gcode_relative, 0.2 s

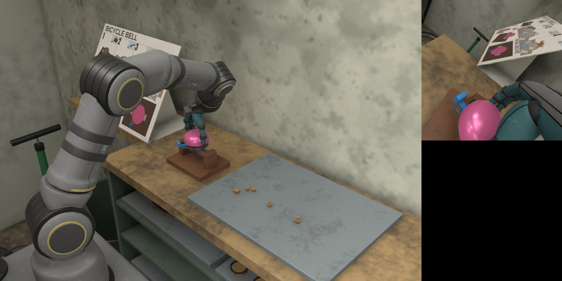R 503 146 91, 0 0 -100, 25 97 0, 59, tips 11 3 104, 18 74 105, 4 75 105. Base. Camera -153 -652 634, 58 66 -48, 74 -68 -3

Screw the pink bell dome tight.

G91 G1 X0.0 Y0.0 Z0.0 A-0.1 B0.1 C-21.0 S43.8
